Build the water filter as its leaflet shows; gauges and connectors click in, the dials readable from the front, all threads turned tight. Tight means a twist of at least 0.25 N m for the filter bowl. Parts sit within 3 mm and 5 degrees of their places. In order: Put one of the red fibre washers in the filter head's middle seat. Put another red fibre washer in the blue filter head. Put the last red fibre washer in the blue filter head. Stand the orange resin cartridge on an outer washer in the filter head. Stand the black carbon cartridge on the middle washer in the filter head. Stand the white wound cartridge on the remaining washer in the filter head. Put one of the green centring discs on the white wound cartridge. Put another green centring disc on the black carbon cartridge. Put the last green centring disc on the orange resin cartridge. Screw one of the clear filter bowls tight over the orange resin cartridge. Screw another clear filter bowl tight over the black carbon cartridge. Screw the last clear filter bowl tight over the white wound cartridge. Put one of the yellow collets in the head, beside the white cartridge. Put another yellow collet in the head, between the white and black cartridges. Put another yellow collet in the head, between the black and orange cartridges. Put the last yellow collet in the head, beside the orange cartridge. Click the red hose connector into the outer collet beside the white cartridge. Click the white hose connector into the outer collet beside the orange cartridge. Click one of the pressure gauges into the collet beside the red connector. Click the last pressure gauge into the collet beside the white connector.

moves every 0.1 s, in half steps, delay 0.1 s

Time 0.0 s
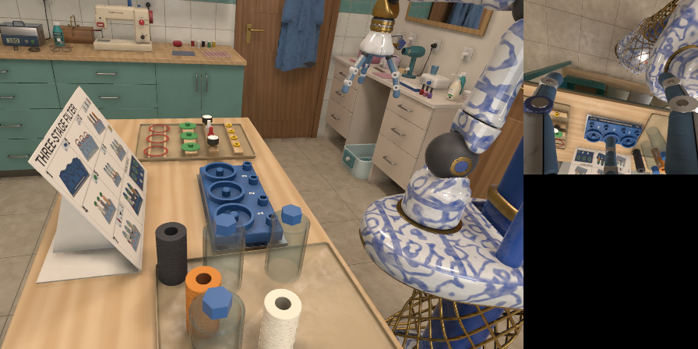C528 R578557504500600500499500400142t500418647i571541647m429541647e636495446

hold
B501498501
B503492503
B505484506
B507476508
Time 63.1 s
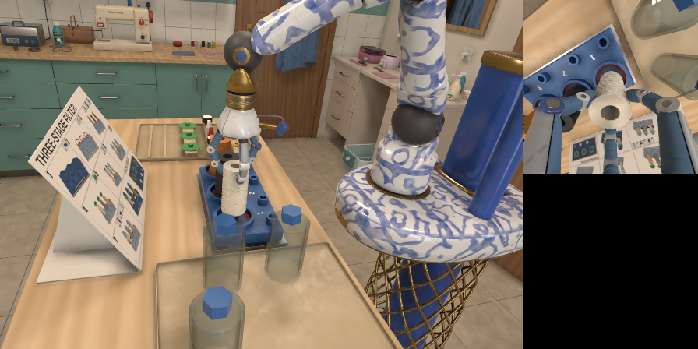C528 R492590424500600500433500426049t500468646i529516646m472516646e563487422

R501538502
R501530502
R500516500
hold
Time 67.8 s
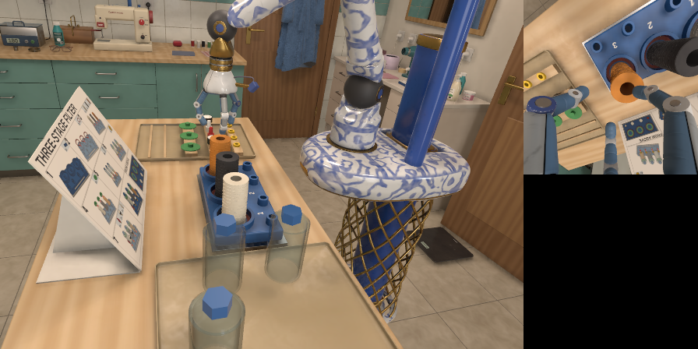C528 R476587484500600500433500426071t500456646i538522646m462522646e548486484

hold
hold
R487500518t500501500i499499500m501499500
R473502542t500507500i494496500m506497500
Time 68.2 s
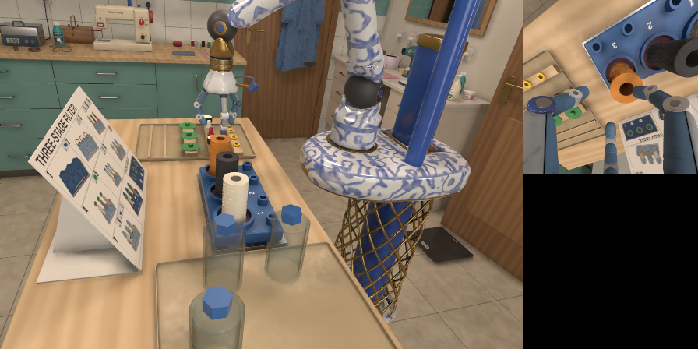C528 R476587484500600500433500426071t500456646i538522646m462522646e547486484

R454512570t500512500i490494500m510494500
R443524588t500512500i490494500m510494500
R438542592t500512500i490494500m510494500
R439558590t500510500i490494500m510494500
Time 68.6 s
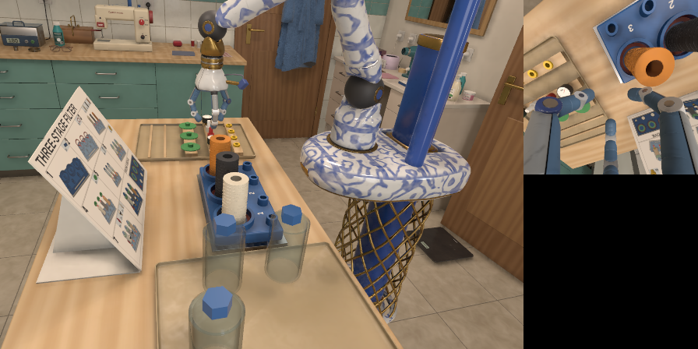C528 R465590500500600500433500426049t500468646i529516646m471516646e534492486

R441566589t500503499i496498499m504498499e418556521
R443570588t500501500i499500500m501500500
R446572581i499500500m501500500
R452572571t500506499i493496498m507496498
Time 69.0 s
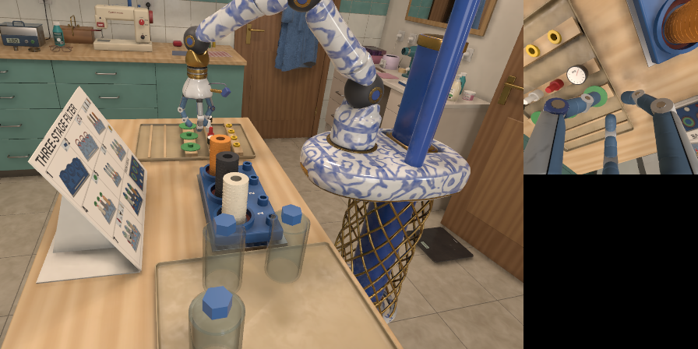C528 R453605519501600500433501426037t500474646i523513646m477513646e517505493

R471562543t500501500i499499500m501499500
R487548518t500502499i498499499m502499499
R497526504t500506498i493496497m507496497
Rt500501500i499500500m501500500
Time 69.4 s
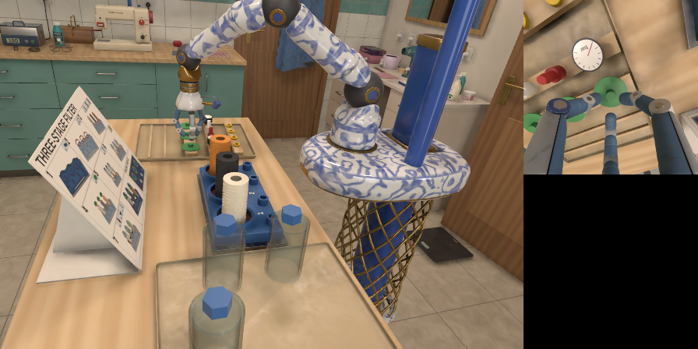C528 R448617527500600500433500426030t500477646i520511645m480511645e510512497

Rt500504499i495497498m506497498
Rt500496501i504502502m496502502
R499502498t500497501i503502502
R499512498
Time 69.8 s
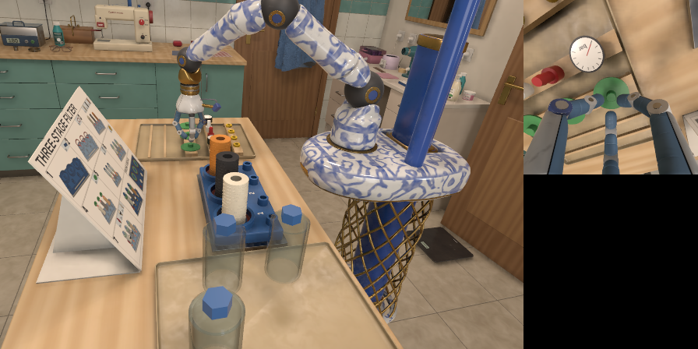C528 R448617527500600500433500426024t500479645i517510645m483510645e511512497

R501522497t500499501m498501501
R502526499
R500522500
R500512500
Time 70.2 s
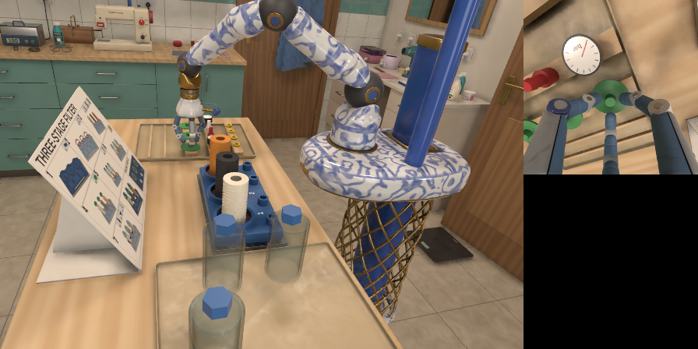C528 R448622527500600500433500426030t500477646i519511646m480511646e509514497

R500504500
hold
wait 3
Rt500505500i496498500m504498500
hold
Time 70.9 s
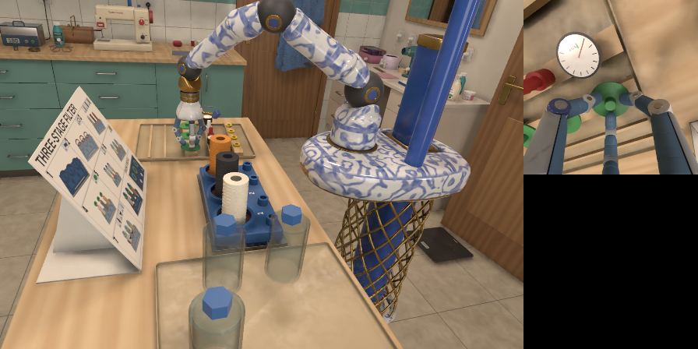C528 R448623527500600500433500426029t500477646i519511646m480511646e509514497

Rt500505500i496498500m504498500
Rt500505500i496497500m504498500
Rt500504500i496497500m504498500
Rt500501499i498499499m502499499
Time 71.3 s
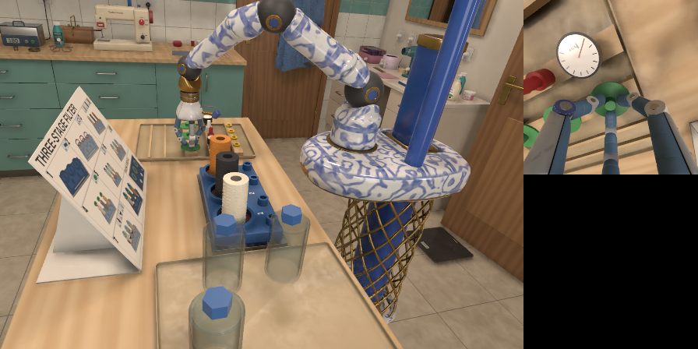C528 R448623527500600500433500426018t500484647i515509647m485509646e509514497

Rt500504498i495497497m505497497
Rt500506497i493496496m506496496
R500490500
R502470499t500505498m505497498
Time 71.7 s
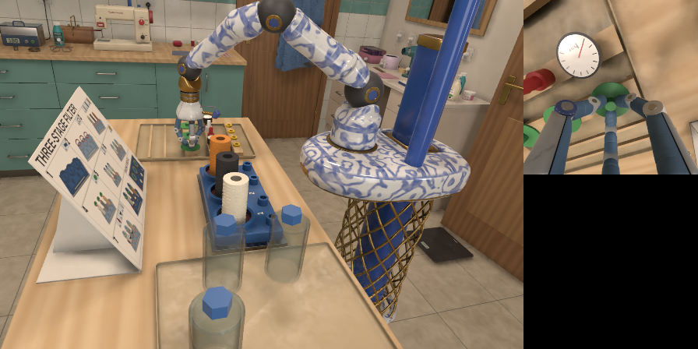C528 R448623527500600500433500426014t500485646i513508646m487508645e509514497

R508448485e521472484
R517430459e538458470
R528422435i494496497m506497497e553448463
R537420417t500506497i493495496m507496496e564444459
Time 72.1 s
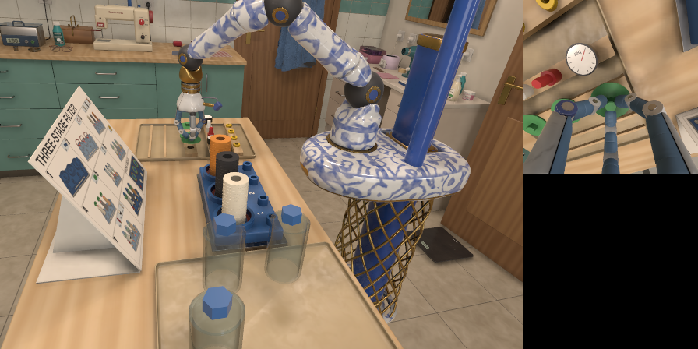C528 R450611521499600500433500426014t500485646i513508646m487508646e517505492

R541422407i492494496m508495496e569446459
R542424405t500507497m508495496e570452465
R544426404e569458472
R544426404i491495495e569462476
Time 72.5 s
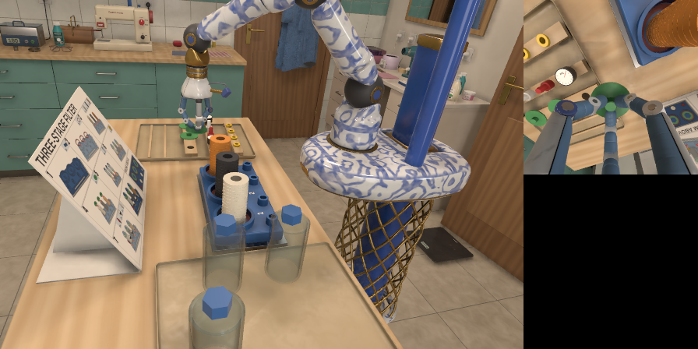C528 R459594502499600500433499426013t500485646i513507646m487507645e533494484

R545440398
R548464390
R549482385
R552490381t500506498i494495497m507497497
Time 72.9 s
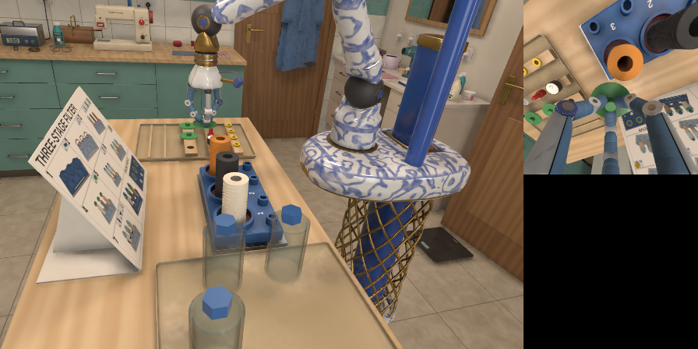C528 R469584479499600500433500426013t500485646i513507645m487507645e545488479

R551494384499500498500t500505498i495496497m505497498e538498468
R552494381t500504498e536502465
R552494381t500505497i494496497m506496497
R551494384t500505498m505497498
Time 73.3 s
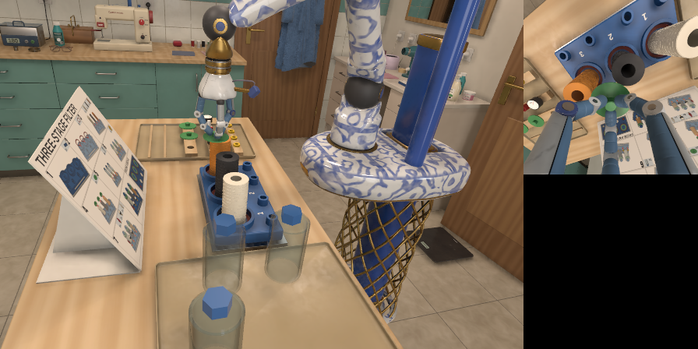C528 R479582453500600501433500426014t500485646i513507646m487507646e553488472

R549496388m506497497
R546498391i495496497m505497497
R538506411
R525518446i494496497e510516472
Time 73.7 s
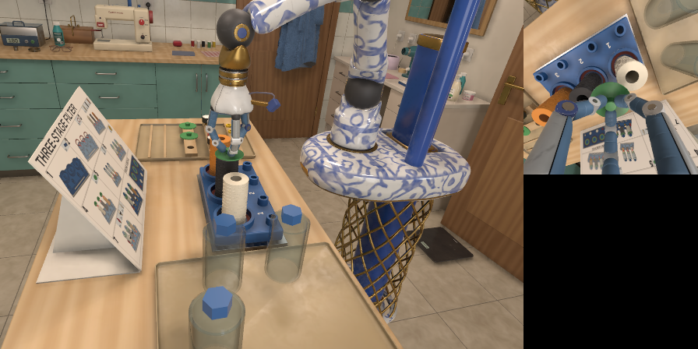C528 R490582429500600501433500426014t500485646i513507646m487507645e557491465

R513522473m505497498
hold
Ri495496497
hold
